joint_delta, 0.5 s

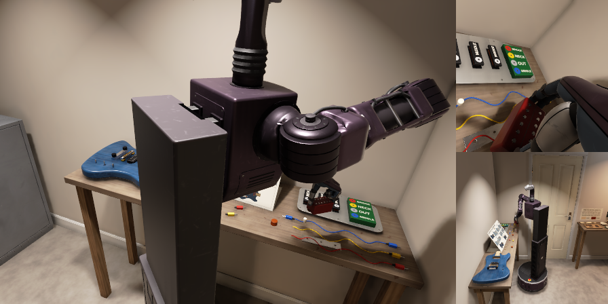R joints 104 6 -136 133 45 -81 153, 373 -26 182, 0 0 -100, 97 -24 0, 66, tips 12 0 105, 20 79 106, 5 79 105, -9 36 47, -18 35 42. Torso joints 837. Base. Camera -259 -413 657, 50 75 -44, 85 -53 7

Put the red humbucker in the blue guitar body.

R500499502500502500499485t500519500i499491501m500488499r500500500l500500500 B499505521
